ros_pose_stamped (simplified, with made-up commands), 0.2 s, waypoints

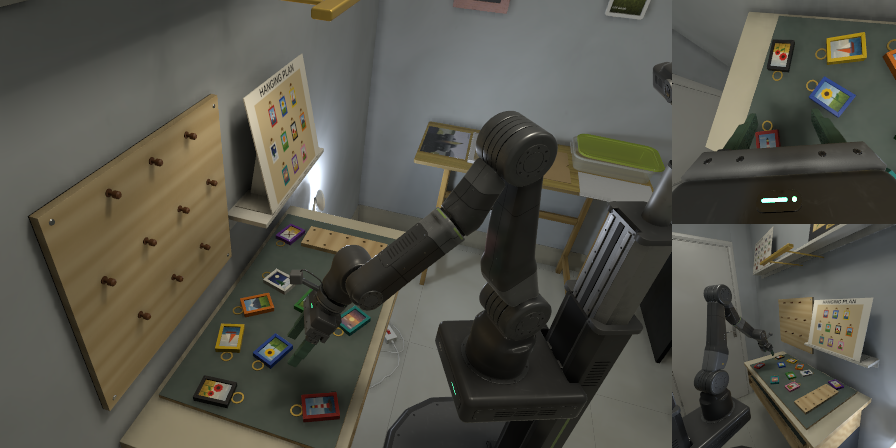R 560 65 134, 53 16 -83, 0 -98 -19, 77. Base. Camera 574 741 953, -10 -80 -59, -100 8 6
pose: {position: {x: 0.5598, y: 0.0646, z: 0.1343}, orientation: {x: -0.957, y: 0.027, z: -0.273, w: 0.091}}
gripper: {position: 0.0775}
base: {forward: 0.0000, left: 0.0000, turn_left: 0.000}

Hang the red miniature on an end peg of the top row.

pose: {position: {x: 0.5456, y: 0.0856, z: 0.1175}, orientation: {x: -0.977, y: 0.013, z: -0.196, w: 0.079}}
